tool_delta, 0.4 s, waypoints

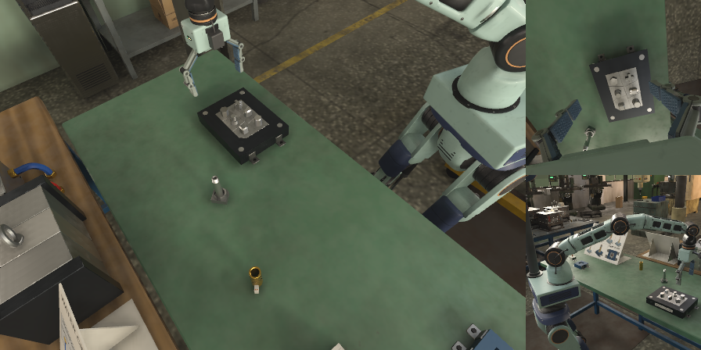R -159 572 717, 0 100 -1, 79 0 62, 138. Base. Camera 736, -5 82 57, 100 6 0

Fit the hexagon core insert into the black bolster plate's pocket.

done
